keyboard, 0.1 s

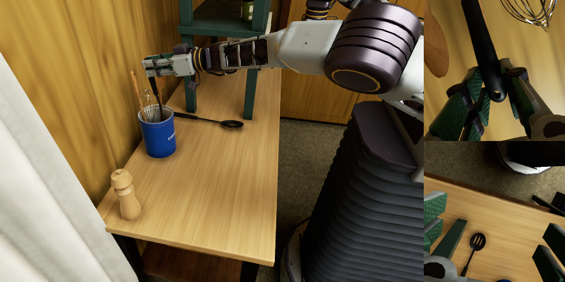R 315 370 861, 0 100 0, -21 0 -98, 112. L -182 340 773, -94 23 27, -28 -1 -96, 24. Camera 1514, 0 64 77, 100 0 0

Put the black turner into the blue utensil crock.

L> a8 f6 w3 e1 l2 x24
